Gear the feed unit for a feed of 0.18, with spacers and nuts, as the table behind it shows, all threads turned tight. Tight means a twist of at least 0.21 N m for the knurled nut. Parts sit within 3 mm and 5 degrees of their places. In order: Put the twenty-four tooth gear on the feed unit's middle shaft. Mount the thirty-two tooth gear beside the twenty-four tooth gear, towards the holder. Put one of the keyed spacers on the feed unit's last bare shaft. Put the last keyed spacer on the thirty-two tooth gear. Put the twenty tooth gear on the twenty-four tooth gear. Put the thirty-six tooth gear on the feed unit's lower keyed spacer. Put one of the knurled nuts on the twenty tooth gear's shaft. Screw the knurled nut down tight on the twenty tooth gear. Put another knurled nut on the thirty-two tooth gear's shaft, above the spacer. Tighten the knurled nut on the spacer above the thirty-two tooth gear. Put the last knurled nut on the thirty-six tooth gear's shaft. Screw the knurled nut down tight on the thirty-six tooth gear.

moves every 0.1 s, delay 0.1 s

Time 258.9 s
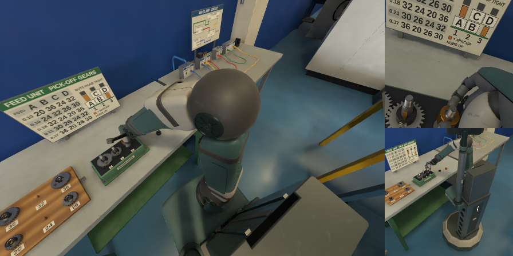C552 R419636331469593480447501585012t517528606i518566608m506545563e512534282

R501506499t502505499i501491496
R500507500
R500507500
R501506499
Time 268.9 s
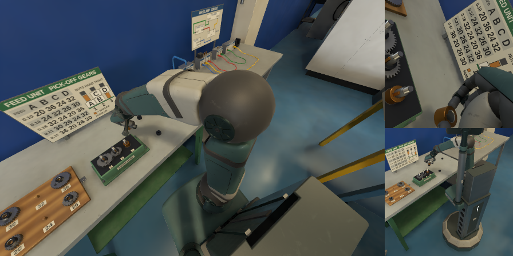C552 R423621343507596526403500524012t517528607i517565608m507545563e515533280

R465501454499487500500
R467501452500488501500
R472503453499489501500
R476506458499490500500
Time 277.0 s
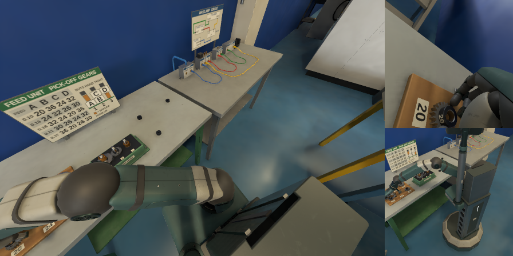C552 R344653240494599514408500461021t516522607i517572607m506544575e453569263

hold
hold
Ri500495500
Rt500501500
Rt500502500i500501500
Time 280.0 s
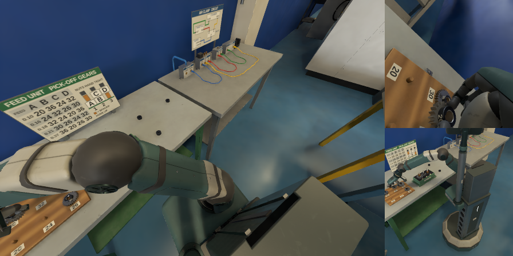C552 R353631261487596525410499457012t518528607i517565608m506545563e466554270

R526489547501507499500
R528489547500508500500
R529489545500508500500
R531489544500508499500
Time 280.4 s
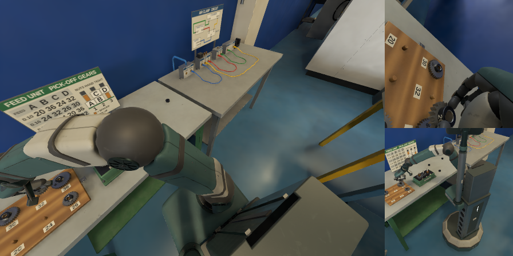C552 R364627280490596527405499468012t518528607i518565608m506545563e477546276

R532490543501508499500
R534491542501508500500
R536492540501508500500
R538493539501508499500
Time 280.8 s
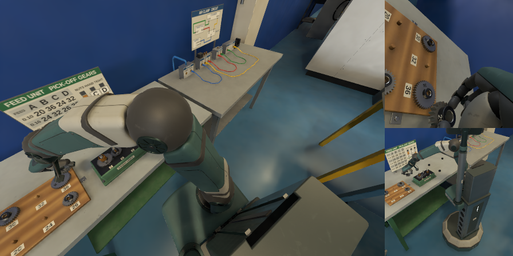C552 R378623297493596528402499479012t518528607i518565608m506545563e489540280

R539495538500509499500
R541497536500509500500
R542498534501509500500
R541501530501508499500
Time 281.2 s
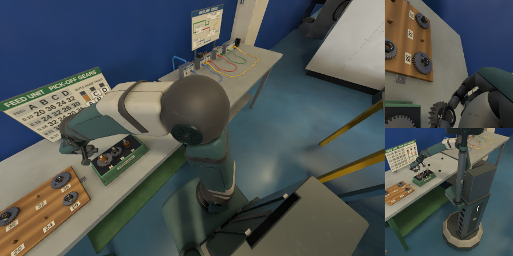C552 R396621312496596529400499491012t518528607i518565608m506545563e502536281

R537505526500507499500
R526509518500505499500
R516511511500503499500
R507508506
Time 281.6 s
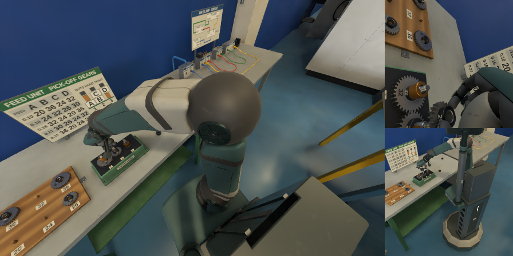C552 R409624320500596529400500501012t518528607i518565608m506545563e511534280

hold
hold
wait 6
R500500500500501500500
R500502500498502501500
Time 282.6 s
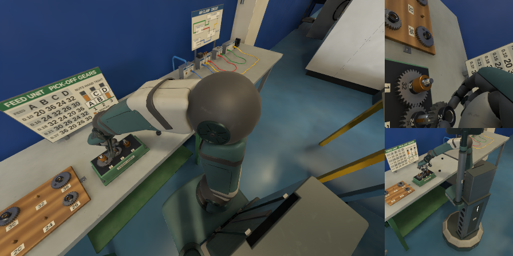C552 R410625322501596529400500501012t518528607i518565608m506545563e511534280

R500504500
R500505500499501500500
R500505500
R500505500
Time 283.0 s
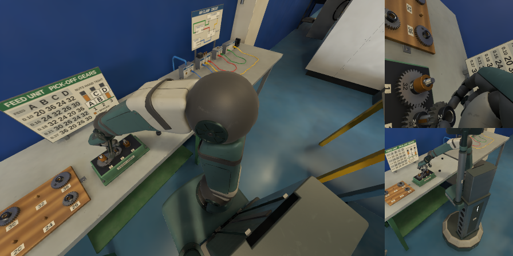C552 R410627322501596528400500503012t518528607i518565608m506545563e511534280

R500505500
R500506500
R500506500
R500505500
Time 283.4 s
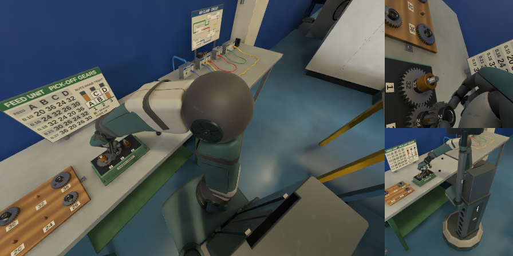C552 R410630322501596528400500504012t518528607i518565608m506545563e509534281

R500504500
R500504500
R500505500
R500504500
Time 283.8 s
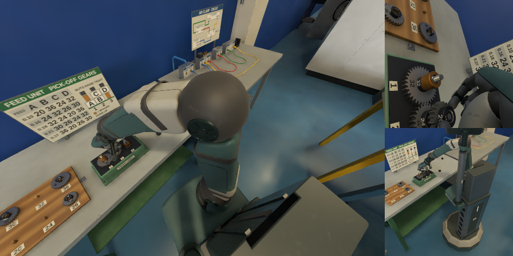C552 R410632322501596528400500504012t517528607i518565608m506545563e508534281

R500505500
R500505501
R500505501
R500504500
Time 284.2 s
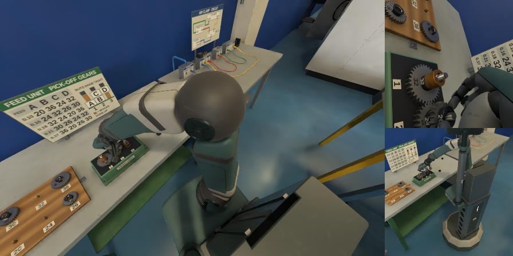C552 R410634322501596528400500504012t518528607i518565608m506545563e507535282

R500504500
hold
hold
R500500500
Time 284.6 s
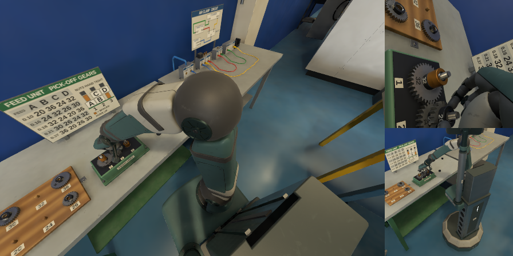C552 R410635322501596528400500504012t517528607i518565608m506545563e506535282

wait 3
Rt501508497i501492497
Rt500503499i500497499
R500501500t500499500i500501500
Rt500496500i500503500
Rt500494502i500505500
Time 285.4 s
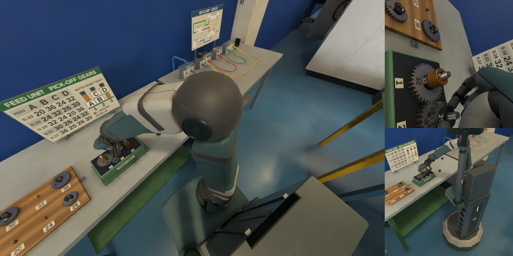C552 R410635322501596528400500504013t517527607i518566608m506545563e506535282

Rt499494500i499506499m500499505
Rt499497499i499506499m500499506
Ri499502500m500500506
Rm500500506
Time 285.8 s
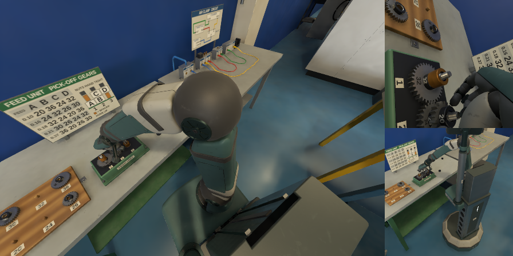C552 R410635322501596528400500504022t516521606i517573607m506544568e506535282

Rt500501500i500499500m500499505
R500499501m500499504
hold
R500498500m500500503
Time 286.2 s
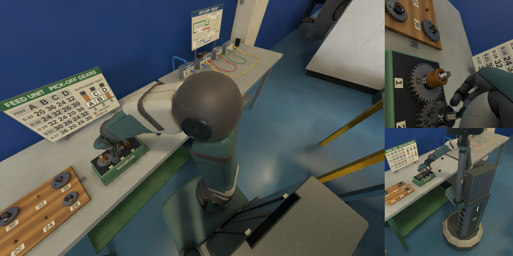C552 R410635322501596528400500504021t516522606i517572607m506543573e506535282

R500491500
R499482500499501500500
R493476498496505500500m500500499
R485474496492508501500
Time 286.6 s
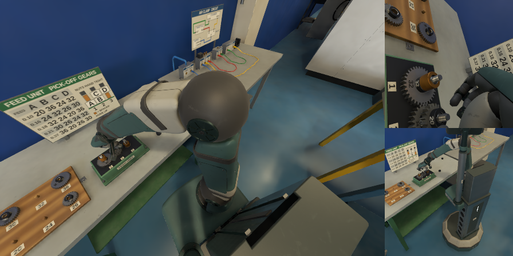C552 R409630322501596526400500505020t516523606i517572607m506543575e508534281

R476480493489511501500
R469487491487513502500
R466495489487513503500
R466499487488513503500
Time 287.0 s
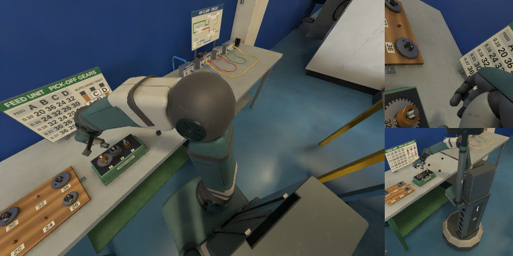C552 R398622318502600509402500522020t516523606i517572607m506543574e504535282

R467503486488513504500
R467507485488513505500
R469512484488513506500
R470514483488513506500
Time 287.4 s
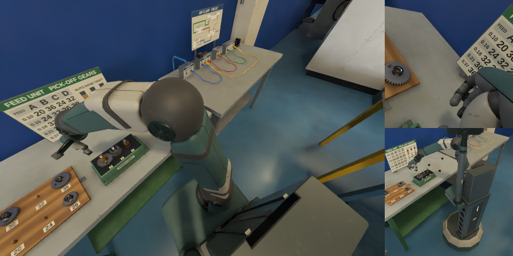C552 R384624311496600491409500540020t516523606i517572607m506543574e493538284

R471517483488513507500
R472520483488512508500
R473523483489512509500
R474525482489511509500
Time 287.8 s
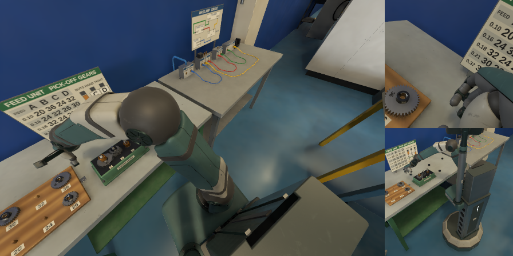C552 R371632304483596476418500557020t516523606i517572607m506543574e484543285

R475526482489510509500
R477525482490509509500
R482520486492507508500
R488514490494504506500
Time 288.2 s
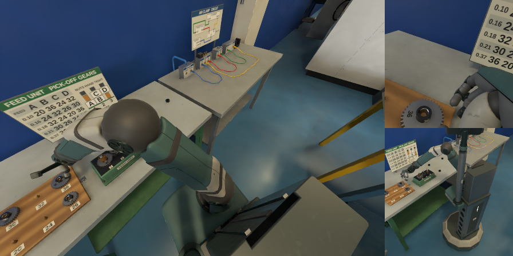C552 R360643296467588465427500568020t516523606i517572607m506543574e474549285

R494507494497502503500
hold
hold
hold
R494506499
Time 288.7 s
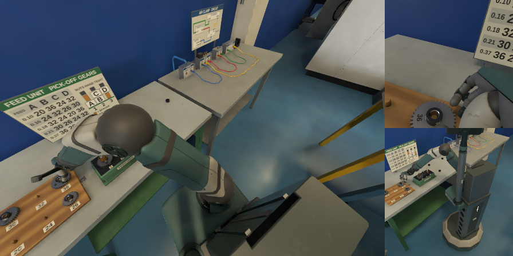C552 R357645294463585462428500570020t516523606i517572607m506543574e470551284

R487511498
R486514497500499500500
R491513496
R495510495500499501500
